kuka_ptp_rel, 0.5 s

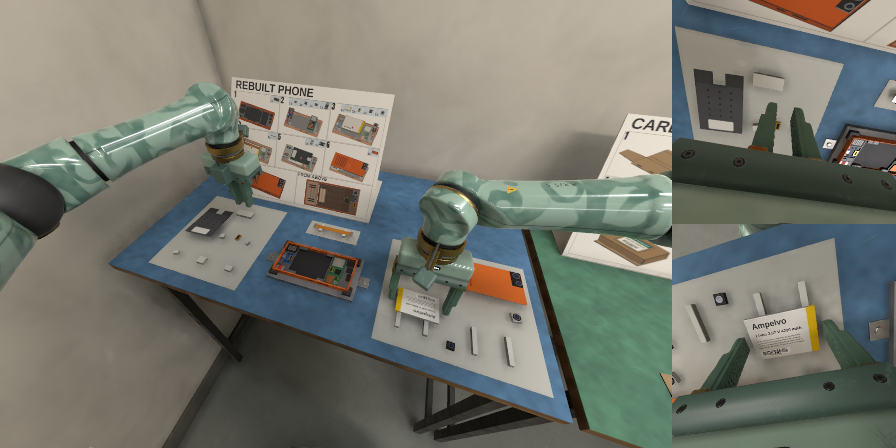R joints 104 32 -107 109 -108 91 59, 413 -116 23, -20 1 -98, 19 98 -2, 88. L joints 91 41 -78 76 121 -116 -119, 591 288 73, -1 0 -100, -21 -98 0, 18. Torso joints 271. Base. Head 8 46. Camera 174 11 455, 69 9 -72, 13 -99 0

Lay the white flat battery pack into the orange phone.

R: PTP_REL {A1 -0.44, A2 -0.17, A3 -0.18, A4 -0.12, A5 -0.23, A6 -0.28, A7 0.15}
R: GRIP(75.4)
